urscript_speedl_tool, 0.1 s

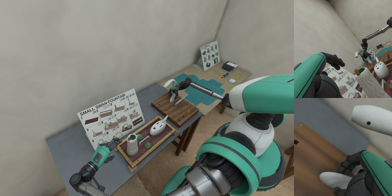R 273 851 960, 5 100 -8, -66 9 75, 32, tips 15 23 124, 24 70 125, 6 70 126, -10 40 66, -22 39 60. L -141 729 380, 40 64 66, -33 77 -55, 83, tips 15 2 125, 24 -96 126, 7 -96 125, -10 -41 66, -22 -39 59. Base. Camera 889, 3 67 74, 100 -4 0

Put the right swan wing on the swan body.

speedl(in_tool([0.000, 0.000, 0.000, 0.00, 0.00, 0.00]), a=5) # right
rq_move(195) # right
set_thumb([0.000, 0.000, 0.000]) # right
set_index([0.000, 0.000, 0.000]) # right
set_middle([0.000, 0.000, 0.000]) # right
set_ring([0.000, 0.000, 0.000]) # right
set_little([0.000, 0.000, 0.000]) # right
speedl(in_tool([0.000, 0.000, 0.000, 0.00, 0.00, 0.00]), a=5) # left
rq_move(35) # left
set_thumb([0.000, 0.000, 0.000]) # left
set_index([0.000, 0.000, 0.000]) # left
set_middle([0.000, 0.000, 0.000]) # left
set_ring([0.000, 0.000, 0.000]) # left
set_little([0.000, 0.000, 0.000]) # left
set_base([0.000, 0.000, 0.00])
